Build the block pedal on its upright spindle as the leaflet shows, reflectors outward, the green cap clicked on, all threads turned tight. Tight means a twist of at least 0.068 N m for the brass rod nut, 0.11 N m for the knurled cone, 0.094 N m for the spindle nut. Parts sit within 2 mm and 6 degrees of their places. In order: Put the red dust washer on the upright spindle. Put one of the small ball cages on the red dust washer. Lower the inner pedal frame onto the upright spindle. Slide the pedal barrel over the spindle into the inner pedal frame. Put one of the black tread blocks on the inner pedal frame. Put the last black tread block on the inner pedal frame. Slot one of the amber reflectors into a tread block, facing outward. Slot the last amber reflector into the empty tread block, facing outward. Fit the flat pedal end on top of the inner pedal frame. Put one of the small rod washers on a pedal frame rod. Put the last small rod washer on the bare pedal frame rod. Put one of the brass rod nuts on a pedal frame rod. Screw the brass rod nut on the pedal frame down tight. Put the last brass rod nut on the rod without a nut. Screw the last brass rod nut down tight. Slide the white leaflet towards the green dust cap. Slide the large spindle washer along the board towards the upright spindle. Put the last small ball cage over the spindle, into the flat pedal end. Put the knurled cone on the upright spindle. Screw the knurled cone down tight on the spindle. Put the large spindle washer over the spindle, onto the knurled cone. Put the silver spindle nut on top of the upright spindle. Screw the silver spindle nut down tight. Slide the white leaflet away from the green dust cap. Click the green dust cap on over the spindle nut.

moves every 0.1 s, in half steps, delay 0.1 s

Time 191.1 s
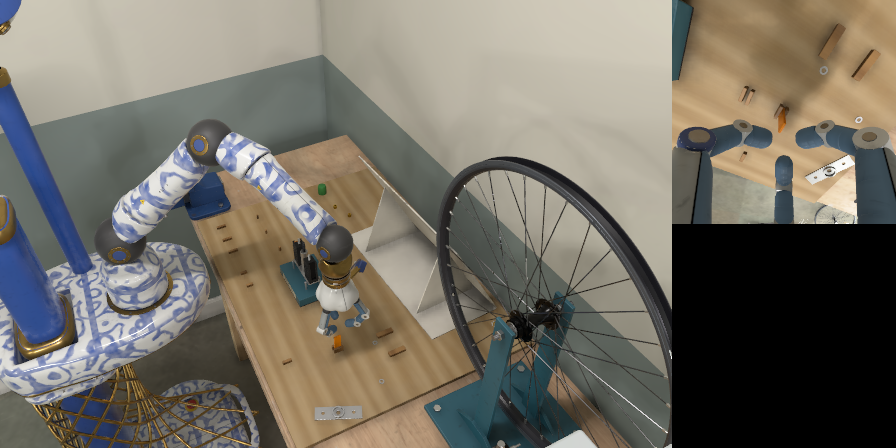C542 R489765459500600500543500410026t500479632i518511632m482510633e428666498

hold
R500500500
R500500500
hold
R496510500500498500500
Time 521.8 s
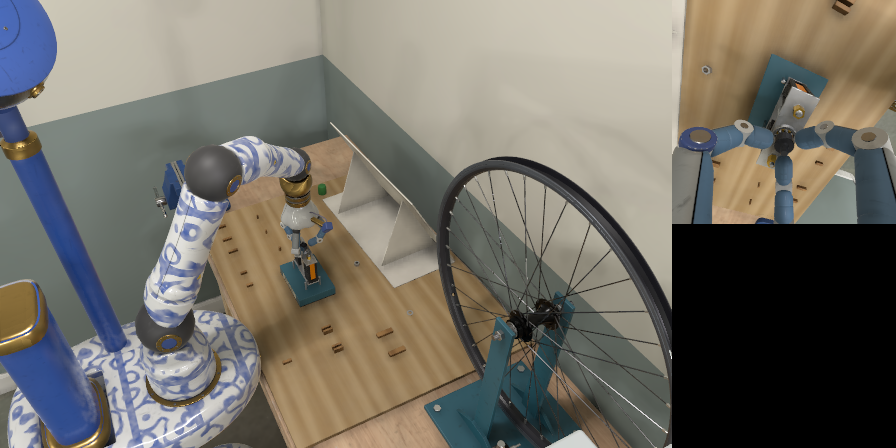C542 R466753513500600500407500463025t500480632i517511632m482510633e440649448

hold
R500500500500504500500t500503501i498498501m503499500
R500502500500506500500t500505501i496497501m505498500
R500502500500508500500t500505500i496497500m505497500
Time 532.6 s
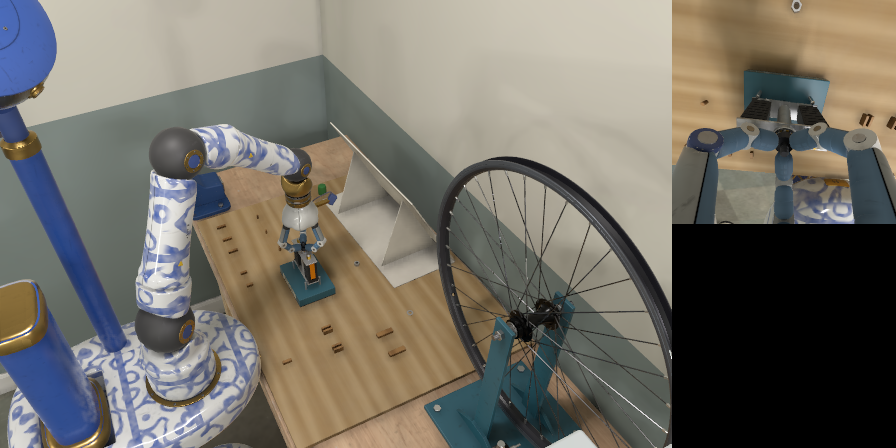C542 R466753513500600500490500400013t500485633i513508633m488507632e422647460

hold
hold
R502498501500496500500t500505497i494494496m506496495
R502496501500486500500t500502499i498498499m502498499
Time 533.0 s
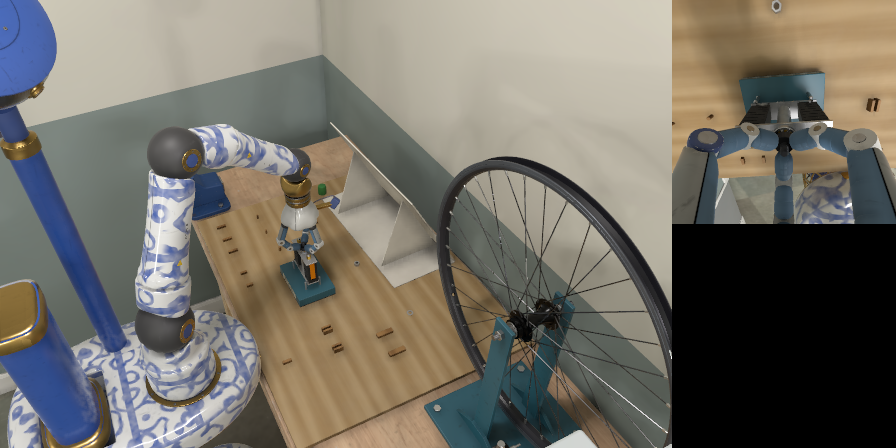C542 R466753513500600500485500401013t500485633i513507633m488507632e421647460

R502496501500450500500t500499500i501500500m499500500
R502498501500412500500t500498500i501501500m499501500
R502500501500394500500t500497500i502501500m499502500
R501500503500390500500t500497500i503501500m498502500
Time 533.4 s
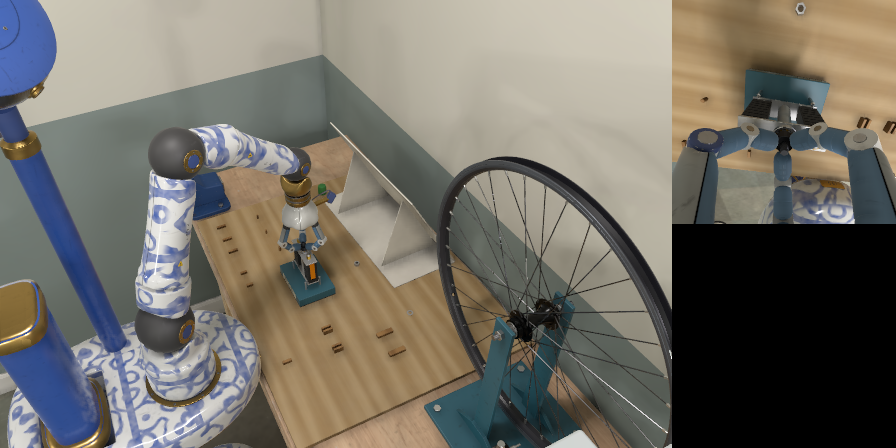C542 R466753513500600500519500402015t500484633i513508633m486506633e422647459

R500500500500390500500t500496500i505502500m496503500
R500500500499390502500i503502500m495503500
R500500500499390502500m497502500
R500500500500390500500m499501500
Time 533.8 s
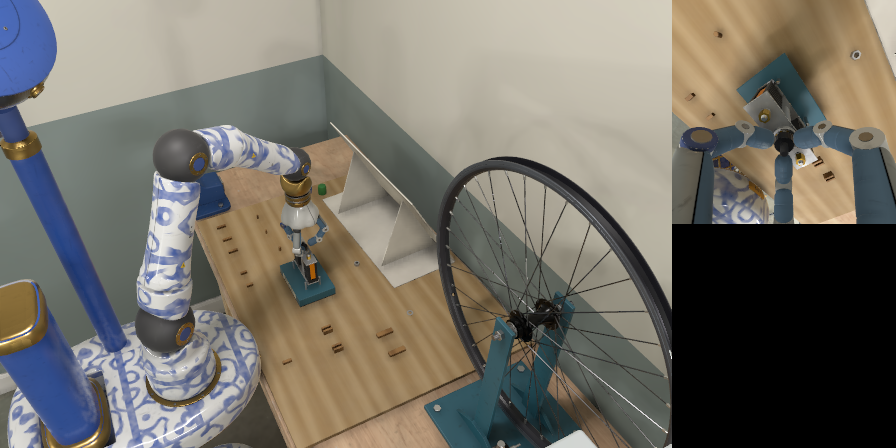C542 R466753513500600500584500446023t500480633i517510633m483509633e425647458

R500500500500390500500
R500500500501390503500
R500500500499390502500
R500498500500390500500
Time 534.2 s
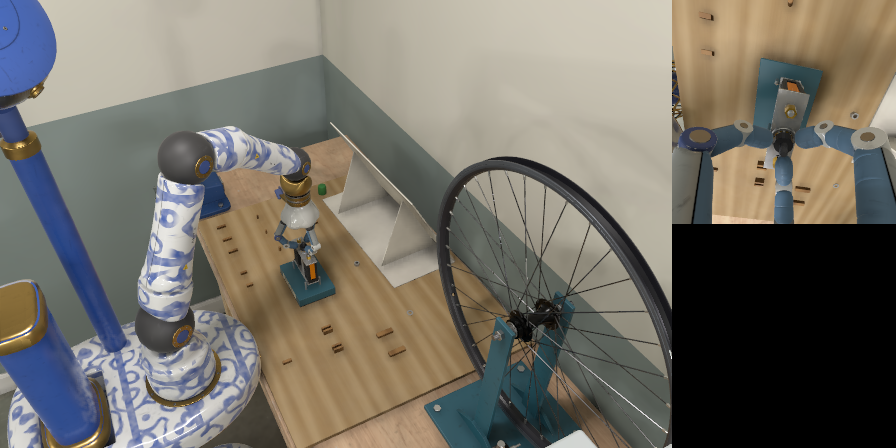C542 R466753513500600500595500532025t500479633i517510633m482510633e428647456

R500498500500390500500
R501500498501392503500
R501500498499392502500
R500500500500390500500
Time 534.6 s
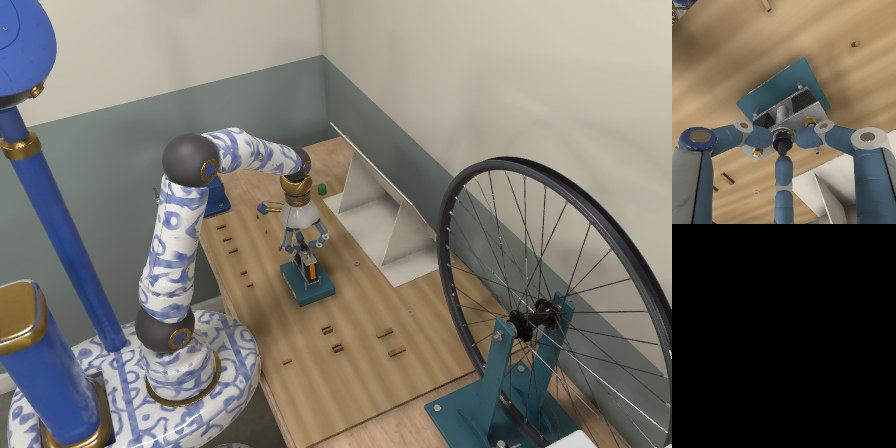C542 R466753513500600500543500590025t500479633i517510633m482510633e430647454

R499500502500390500500
R500500500500390500500
R501500498499390502500
R500500500499390502500
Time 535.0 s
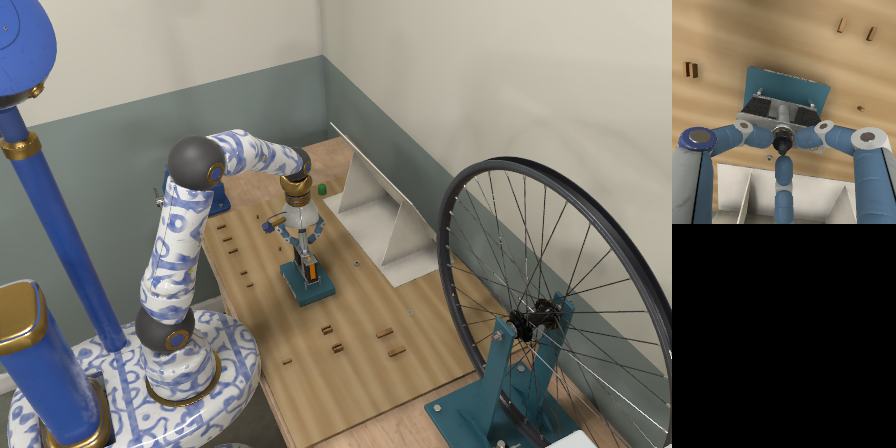C542 R466753513501600500465500594025t500479633i517510633m482510633e433647452

R500500500500390500500
R500500500502392501500
R498500499502392501500
R500500500500390500500
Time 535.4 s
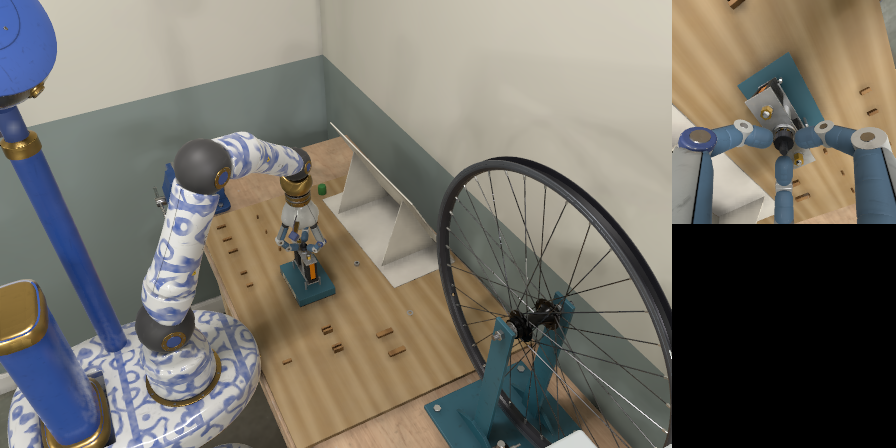C542 R466753513500600500413500549025t500479633i517510633m482510633e435648451

R500500500500390500500
R500500500499398502500
R501500498500434500500
hold
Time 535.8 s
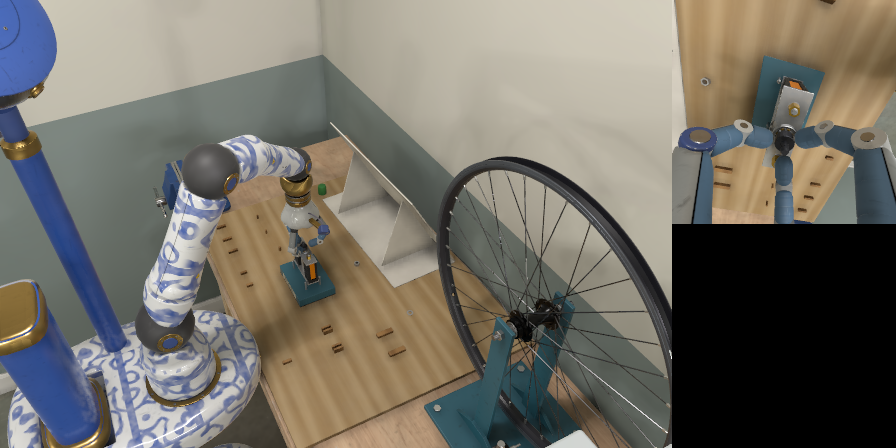C542 R466753513500600500406500467025t500479633i517510633m482510633e440649448

hold
hold
hold
R500498500
R500500500t500505500i495497500m504497500
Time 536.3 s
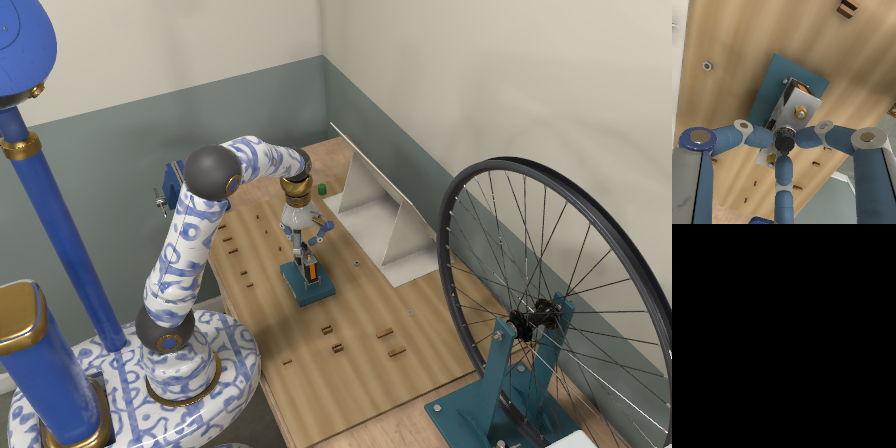C542 R466753513500600500407500463025t500479633i517510633m482510633e439649448

R500502500500504500500
R500502500500506500500t500505500m505497500
R500500500500508500500t500504500i500499499m505498500
R499500502500530500500t500499500m505498500
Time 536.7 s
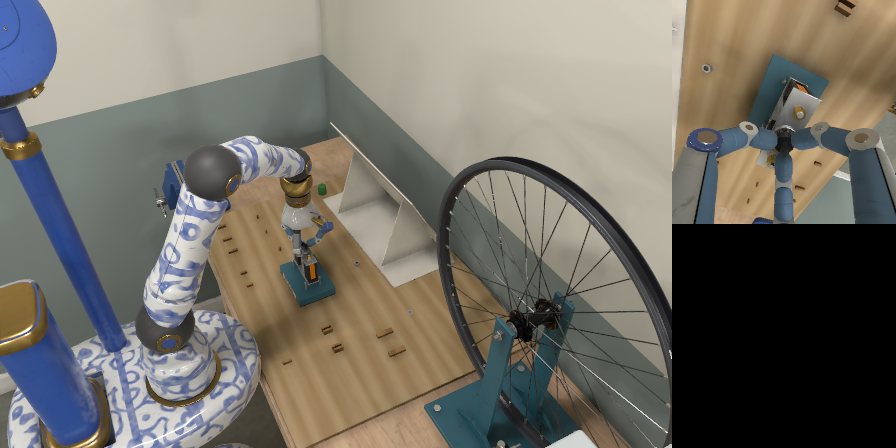C542 R466753513500600500406500466016t500485633i514508633m487507633e439649448

R499500502500570500500t500499500i499499499m501500500
R500500500500598500500t500505496i490495494m506496494
R501500498500608500500t500511493i484491489m513492489
R501500498500610500500t500513491i482490486m516490486
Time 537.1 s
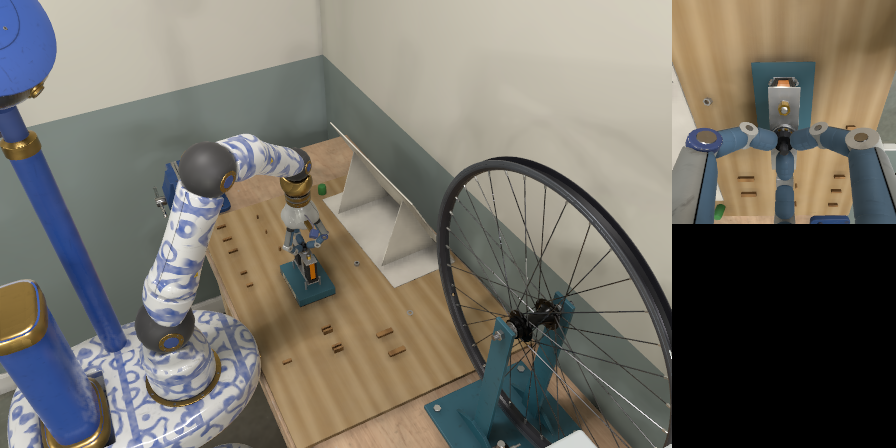C542 R466753513500600500404500528014t500484632i513507632m489507632e436648450

R500500500498610499500i483490487m515491487
R500500500498610499500t500513491m516490487
R500500500500610500500i482490485m516490486
R498500499500610500500t500514490i481489485m517490486
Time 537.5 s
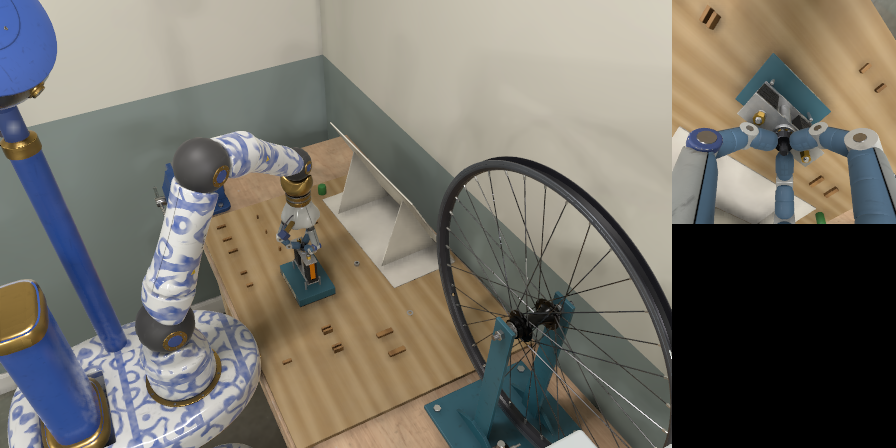C542 R466753513500600500445500583013t500484633i513507632m489507632e434648452

R498500499500610500500
R498500499500610500500
R497500501501610498500
R497500501499610497500
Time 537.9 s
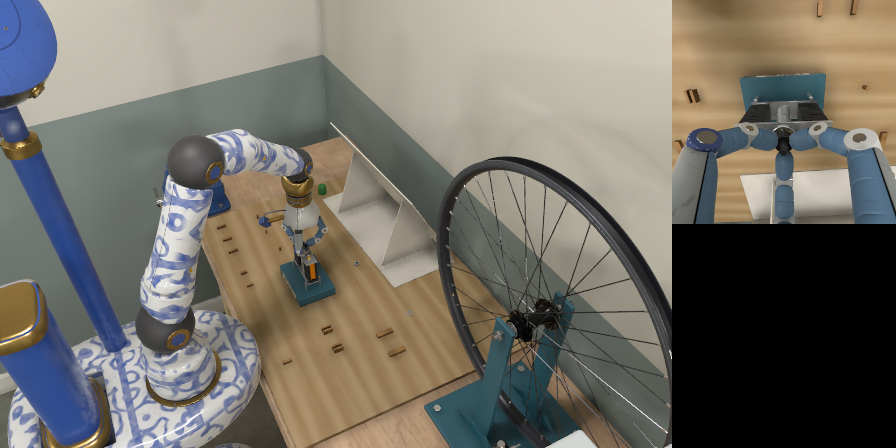C542 R467753513500600500521500598013t500484633i513507632m489507632e431647454

R497500501500610500500
R497500501500608500500
R496500503500610500500
R496500503501610498500
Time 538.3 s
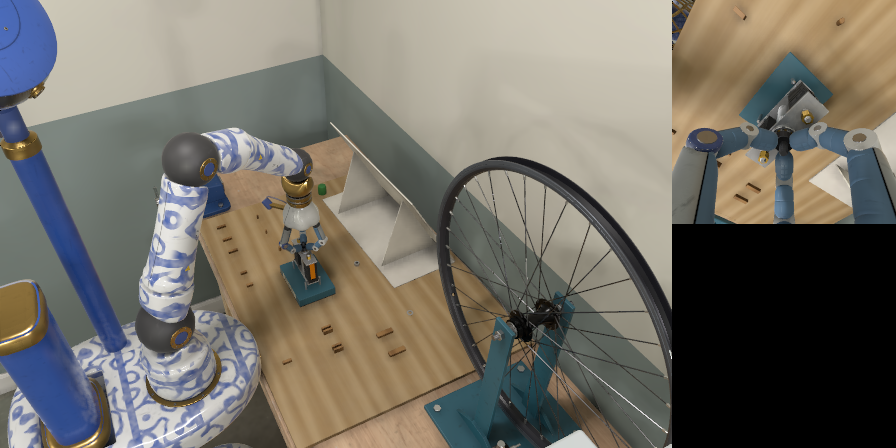C542 R467753512500600500585500553013t500485633i513508632m488507632e429647455

R498500504501610498500
R498500504498608499500
R498498504498610499500
R500498504501610498500
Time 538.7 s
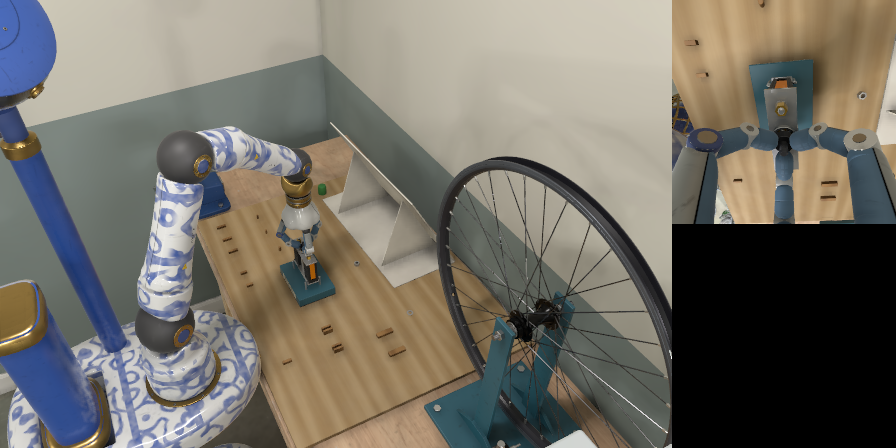C542 R466753512500600499594500466013t500485633i513508633m488507632e426647458

R500498504501610498500
R500498504500598500500
R502498505500574500500
R502498505501558498500
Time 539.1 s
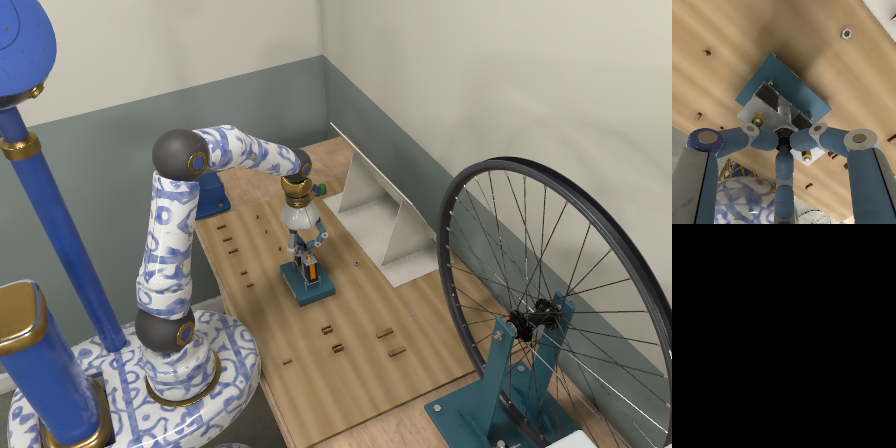C542 R466753512499600500555500416013t500485633i513508633m488507632e424647459

R502498505501552498500
R503498504500552500500t500514489i482488484
R503498504500552500500
R503498504501552498500
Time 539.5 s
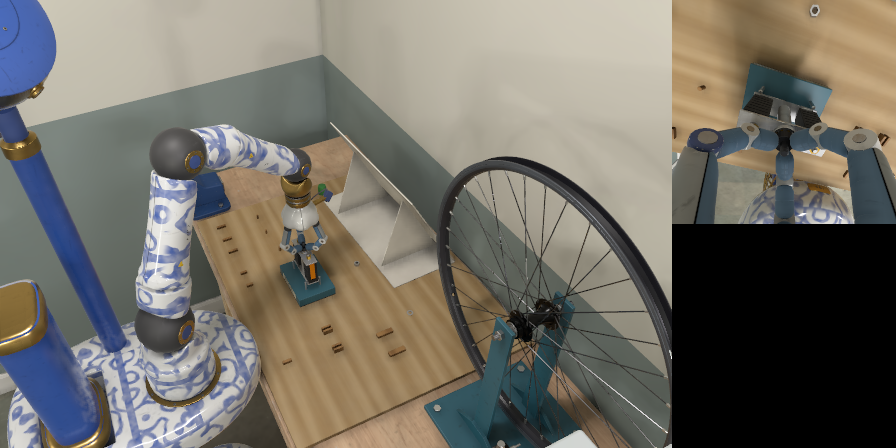C542 R466753512499600500514500401013t500485633i513508633m489507633e422647460

R503498504501552498500
R503498504500540500500
R503498504500520500500
hold
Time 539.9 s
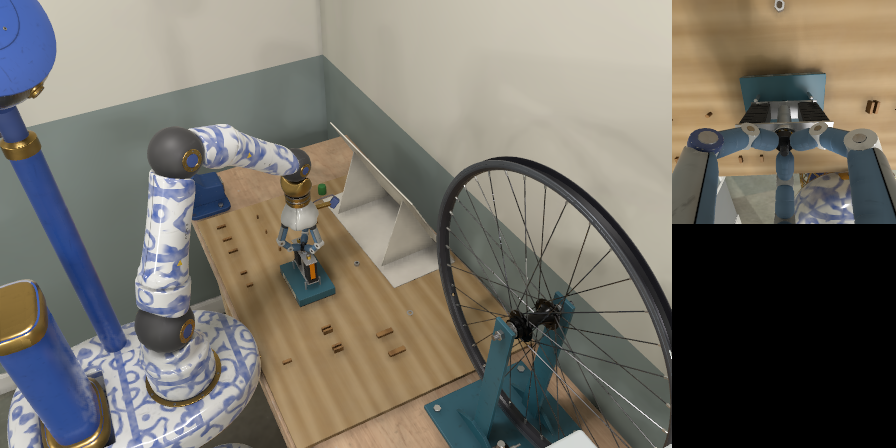C542 R466753513500600500487500401013t500485633i513508633m489508633e422647460

hold
R504496502500496500500t500511492i486490488m514492490
R504496502500486500500t500504498i495496497m505497497
R504496502500452500500t500499500i501500500m500501500
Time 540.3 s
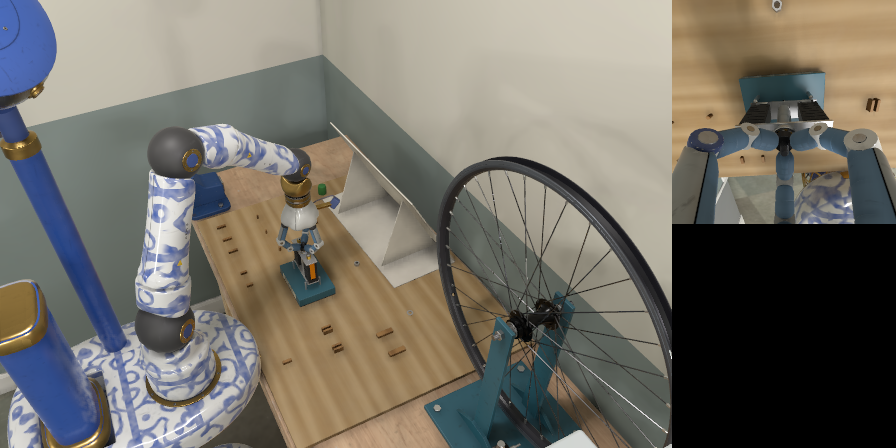C542 R466753513500600500487500401013t500485633i513508633m489508633e422647461

R504496502500414500500t500498500i501501500m499501500
R504498502500394500500t500497500i502501500m498501500
R502500501500392500500t500497500i503501500m498501499
R500500500502392501500t500495500i504502500m495503500
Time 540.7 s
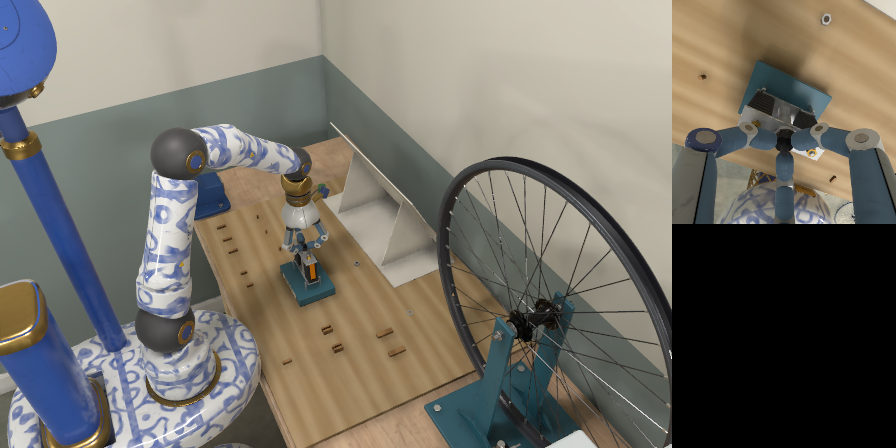C542 R466753513500600499546500411017t500483633i514509633m487508633e423647459

R500500500502394501500t500497500m495503500
R500500500500394500500m497501500
R500500500500394500500
R500500500499392502500
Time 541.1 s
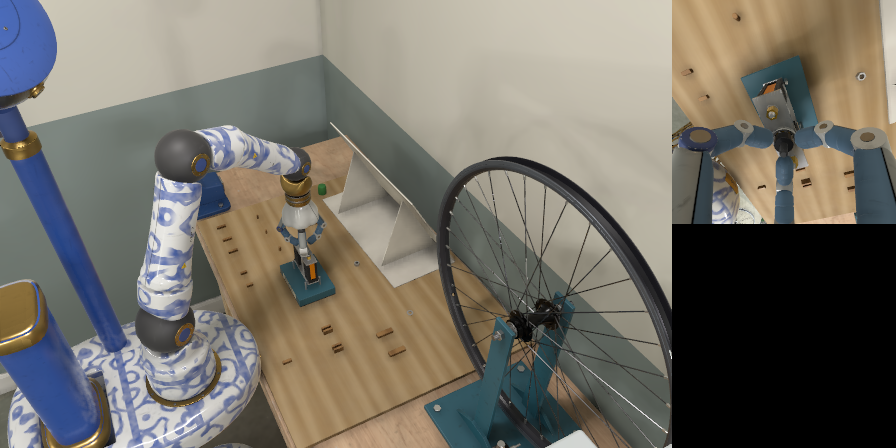C542 R466753513500600500598500479025t500480633i517511633m482510633e426647457

R500500500499394502500
R500500500500394500500
R500500500502394501500
R500498500499394502500
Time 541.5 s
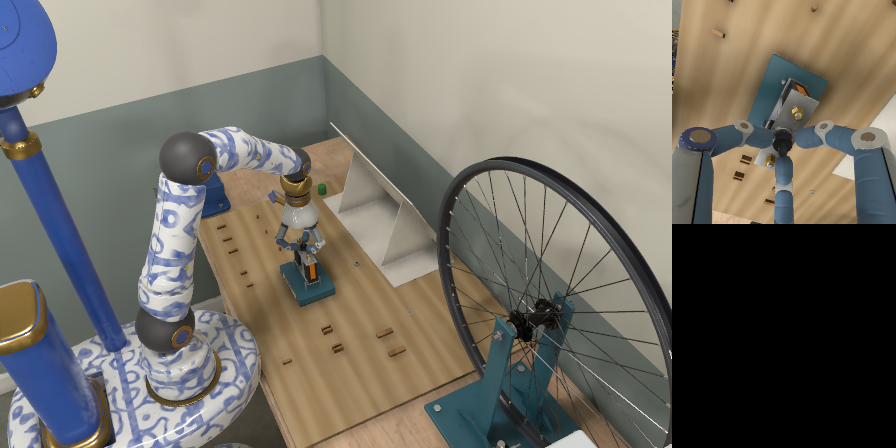C542 R466753513500600500585500553025t500480633i518511633m482510633e428647455

R500500500499394502500
R500500500500392500500
R501500498500400500500
R500500500500436500500
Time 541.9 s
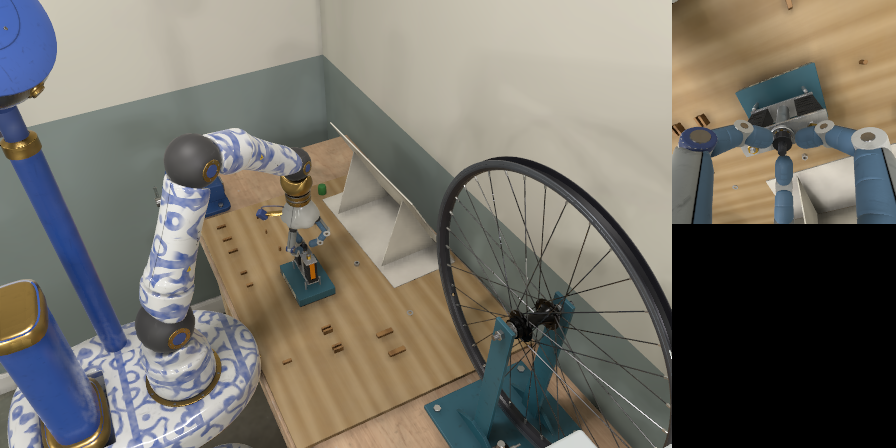C542 R466753513500600500524500597025t500480633i518511633m482510633e431647454

R500500500
hold
hold
hold
hold
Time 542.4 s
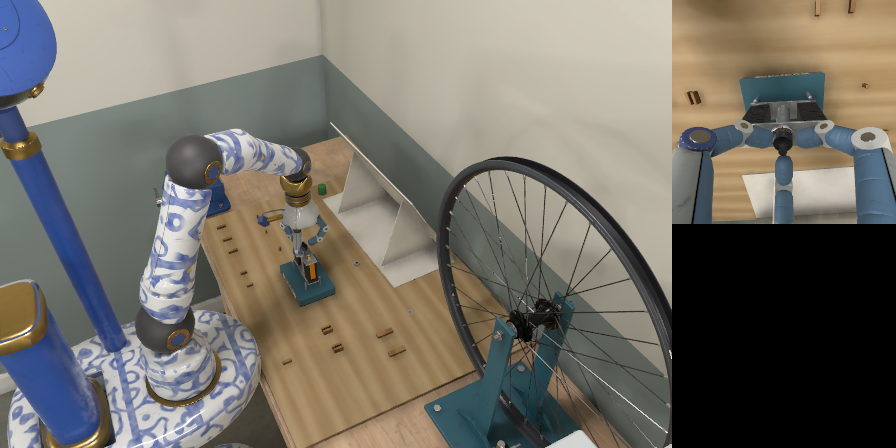C542 R466753513500600500514500599025t500480633i518511633m482510633e431647454

R500500500
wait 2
R500502500500502500500t500506500i495497500m504497500
R500504500500506500500
R500502500500508500500t500506500m504497500
R500500500500510500500t500499500i495497500m505498500
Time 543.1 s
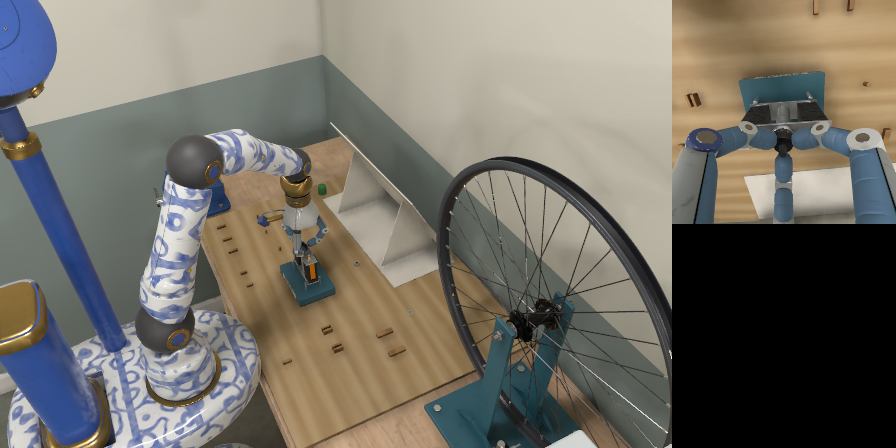C542 R466753513500600500518500598016t500484633i514508633m486508633e431647454

R500500500500528500500i499499499m505498500
R501500503500548500500t500501499i499499499m501500499
R500500500500558500500t500507496i492496494m507496495
R500502500500560500500t500510494i489495492m509494492
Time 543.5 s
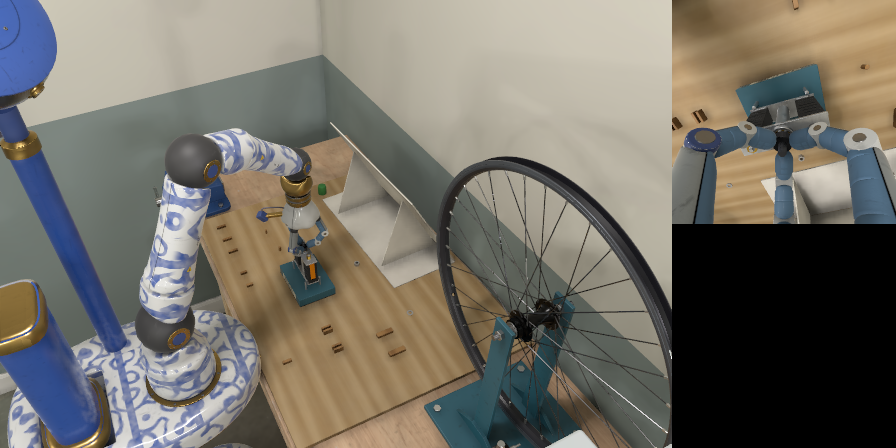C542 R466753513500600500541500591015t500483633i513507633m488507633e430647454

R500502500500560500500t500506497i493497496m505496496
R500500500500560500500t500505497m505495496
R500500500500560500500t500506497i493496496m506495495
R500500500500560500500i493496495m507494494
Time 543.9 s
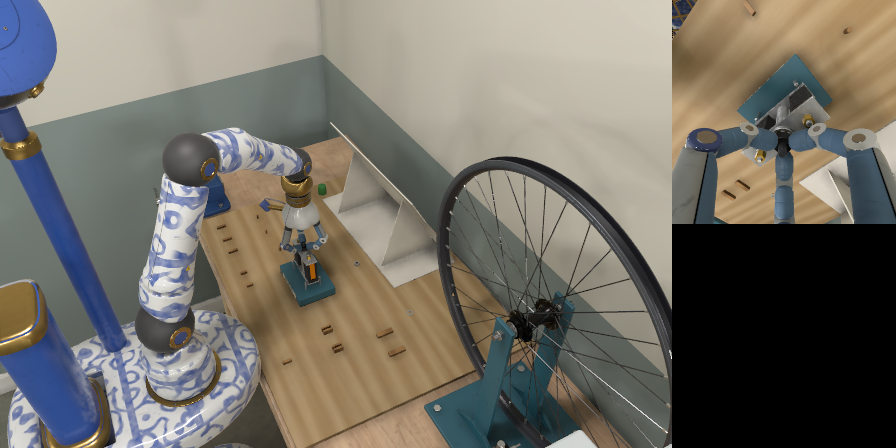C542 R466753513500600500576500565014t500484633i512507632m488507633e429647455

R500500500500560500500t500507496i492495495
R500500500501560498500i491495494m508493493
R500500500501560498500
R500500500500560500500t500508495i490494493m510492492
